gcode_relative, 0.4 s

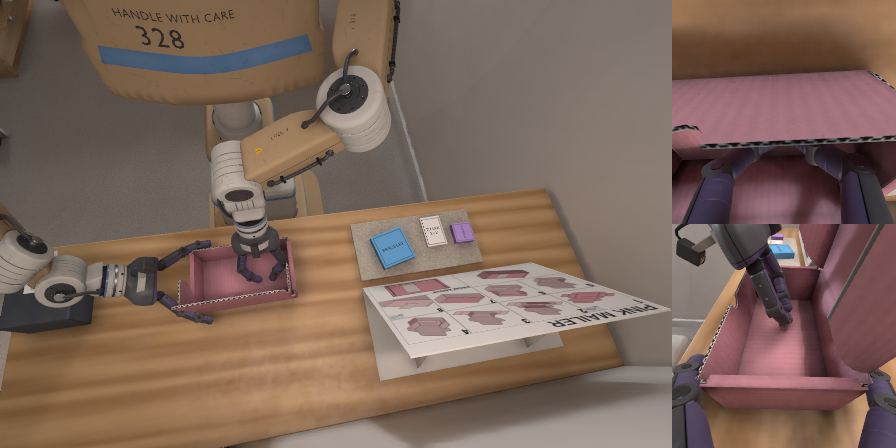R 424 -86 43, 0 85 -53, 100 0 0, 126, tips 0 -82 142, 0 81 143. L 427 29 19, 42 0 -91, 0 100 0, 13, tips 0 17 145, 0 -13 146. Base. Camera 618 104 754, -37 13 -92, 16 98 7

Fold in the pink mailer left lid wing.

T1 G91 G1 X-0.1 Y0.4 Z0.1
T1 M100 (thumb) 0.0 7.7 3.1
T1 M100 (index) 0.0 -9.5 3.2
T2 G91 G1 X0.1 Y0.4 Z-0.1 A0.0 B0.0 C0.0 S14.4
T2 M100 (index) 0.0 -9.8 1.9
